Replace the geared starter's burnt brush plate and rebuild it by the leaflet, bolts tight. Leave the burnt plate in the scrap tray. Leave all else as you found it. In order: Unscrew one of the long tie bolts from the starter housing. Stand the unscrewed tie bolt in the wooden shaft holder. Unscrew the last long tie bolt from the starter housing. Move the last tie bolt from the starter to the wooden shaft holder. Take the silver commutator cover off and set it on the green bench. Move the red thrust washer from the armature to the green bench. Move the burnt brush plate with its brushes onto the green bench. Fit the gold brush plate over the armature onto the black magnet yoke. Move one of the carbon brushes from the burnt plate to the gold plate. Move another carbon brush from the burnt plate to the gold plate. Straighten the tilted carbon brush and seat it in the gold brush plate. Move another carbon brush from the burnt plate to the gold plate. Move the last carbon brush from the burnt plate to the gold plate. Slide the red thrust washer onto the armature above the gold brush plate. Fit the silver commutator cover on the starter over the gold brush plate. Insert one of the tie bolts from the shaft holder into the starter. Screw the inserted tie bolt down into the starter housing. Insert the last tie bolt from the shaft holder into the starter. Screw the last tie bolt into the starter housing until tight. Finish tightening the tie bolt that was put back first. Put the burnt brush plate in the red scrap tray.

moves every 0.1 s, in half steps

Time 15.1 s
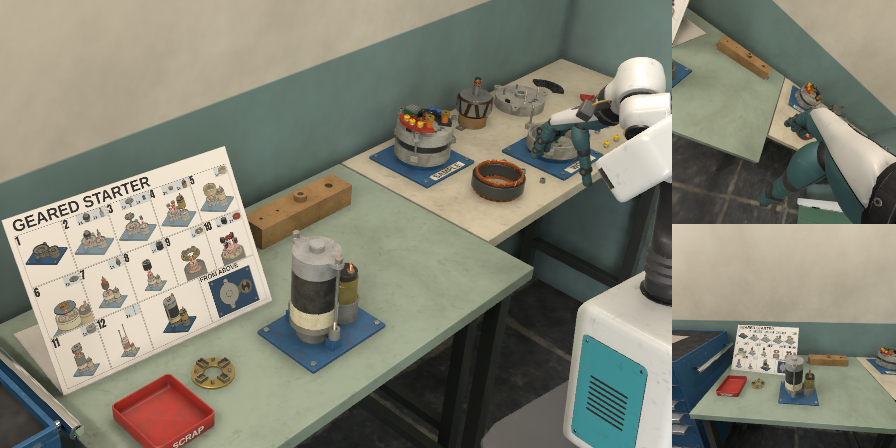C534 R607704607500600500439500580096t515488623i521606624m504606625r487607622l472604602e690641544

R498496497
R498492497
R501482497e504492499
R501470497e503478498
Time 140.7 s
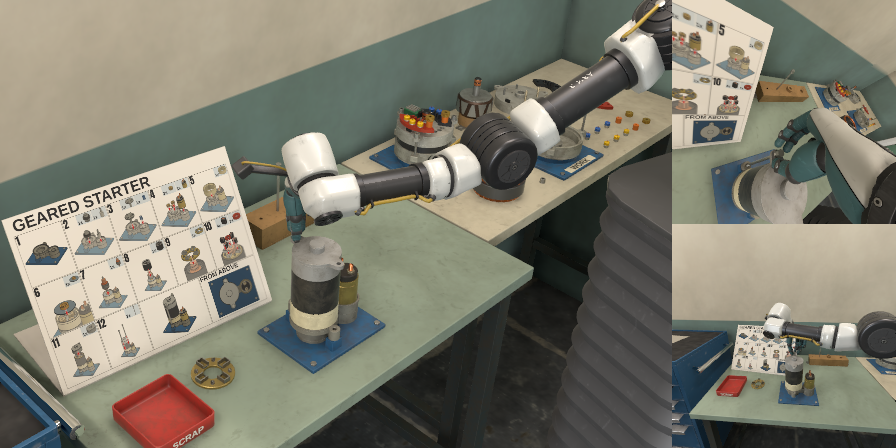C534 R491724578500600500497500600014t515533625i524561625m506561625r490540566l478539559e571678571

R503496498500496500500t500506500
R504496499501494502500t500506500i500495500
R504496499501488502500t500506500i500495500m500501500
R503496498500480500500t500505498i500499499m500498499
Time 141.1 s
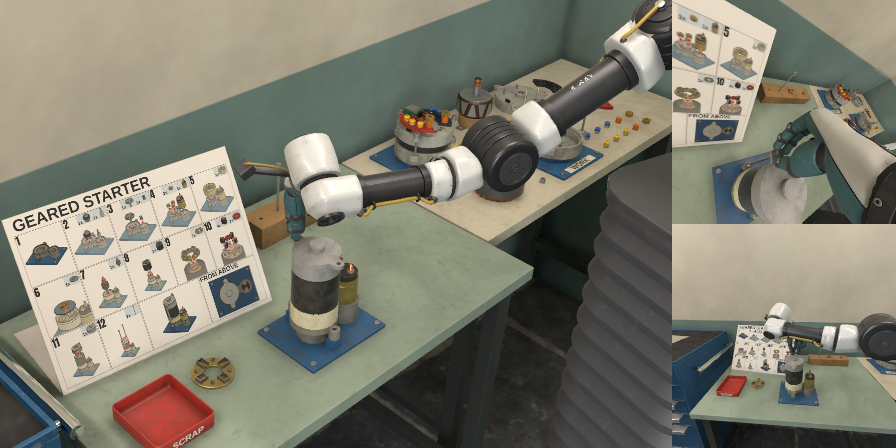C534 R491724578500600500492500600004t515538626i524556626m506559626r490540566l478539559e572680572

R504498499500470500500t501511495i499496498m500494497r500501498l501501498
R504498499500460500500t501512494i498495497m500492496r500500497
R504496499500436500500t501511496l501501497
R506496501500412500500t500511496m500493497r500500497
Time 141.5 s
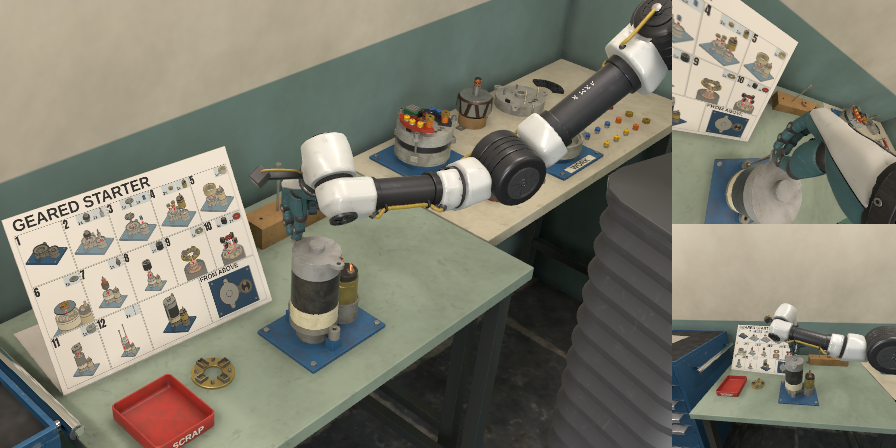C534 R492725578500600500463500593002t516540624i524556625m506558625r490540563l479540557e578689575

R506496501498396501500r500500497l500500498
R506496501500390500500t500513495i499494498m500492497l500500498
R504496502501388502500t500515495i499493498r500500497l500500498
R502496503501388502500t501516494m499491496l500501498
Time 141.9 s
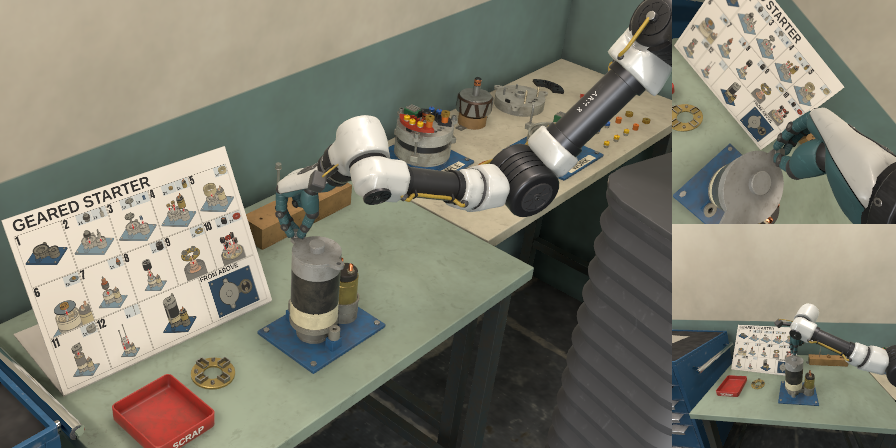C534 R492724578500600500410500543002t516539624i524555625m507557625r491540560l479540555e587702590

R502496503500388500500r500501497l500501498
R501496502500388500500l500501498
R501496502500388500500i498493497l500501498
R499496503497388499500r499501499
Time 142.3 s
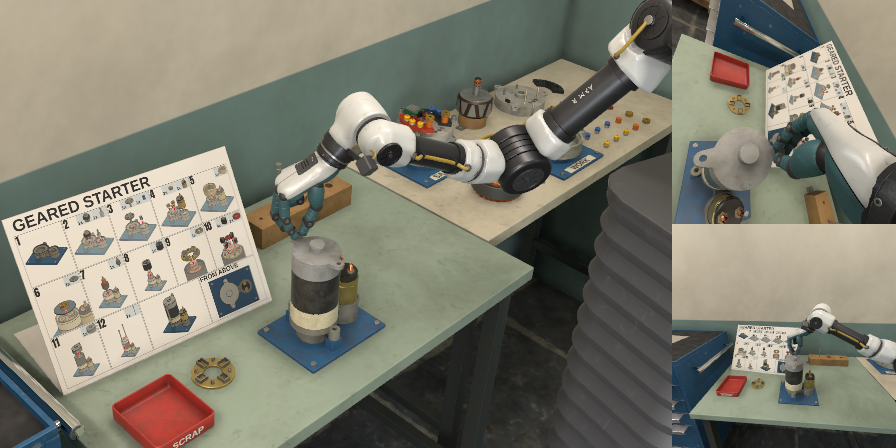C534 R492724578500600501406500466001t516540624i524555625m506557625r491541557l479541552e587701609

R498496501499392498500
R498496501499394498500
R497496499499400498500t500516494r500501499
R497496499497402499500
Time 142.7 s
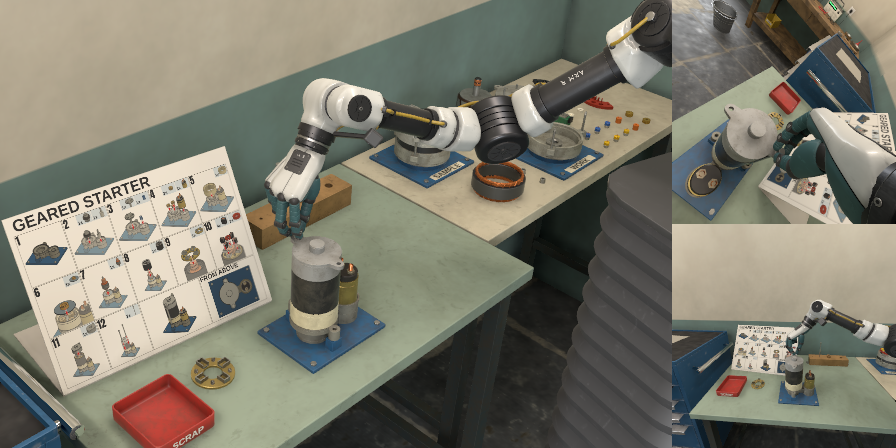C534 R492724579500600501453501412001t516540624i524555625m506556625r490542557l478542552e577691615

R499494498498412501500
R499494498500424500500
R499494496499446498500
R501494497499472498500
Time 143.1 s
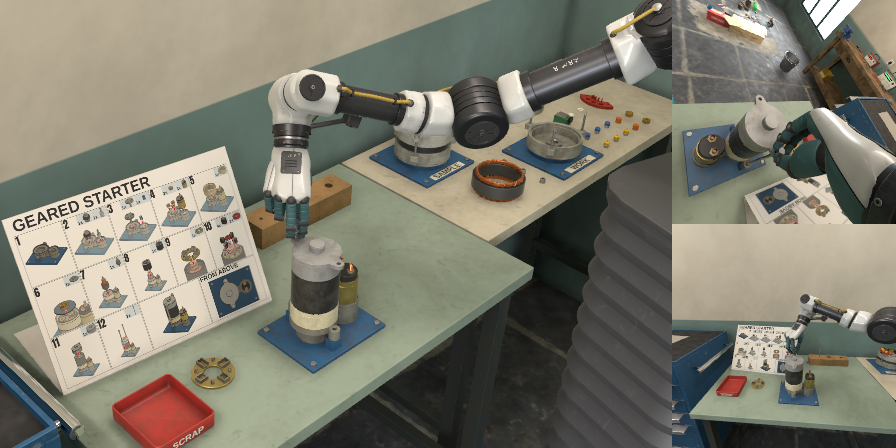C534 R491724579499600500504500400000t516540624i524556625m506556625r490542556l478542551e566679606

R502494496
hold
hold
R503496498500500500500
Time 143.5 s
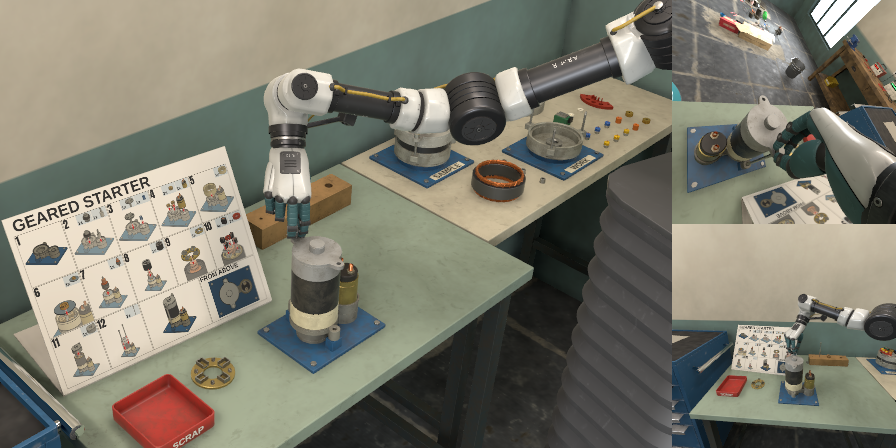C534 R491724579499600500508500400000t516540624i524556625m506556625r490542556l478542551e565677605

hold
hold
hold
R502496496501504497500t500509497i498495498m500496498
R501494494501508497500t500502500i500499500m500499500
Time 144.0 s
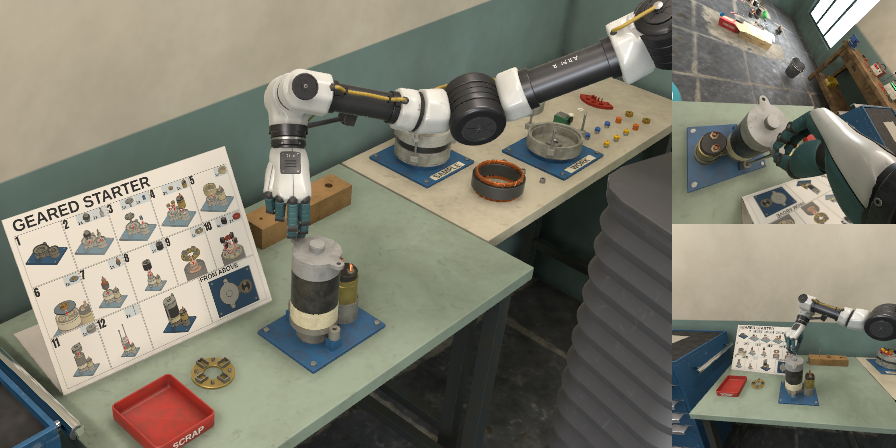C534 R491724579500600500508500400001t516540624i524556625m506556625r490542556l478542551e565677605

R503494493499514498500t500498500i500502500m500502500
R503494493500522500500t500497500i500504500m500504500
R504496495500532500500t500496499i500505500m500506500
R503496498500542500500m500503500
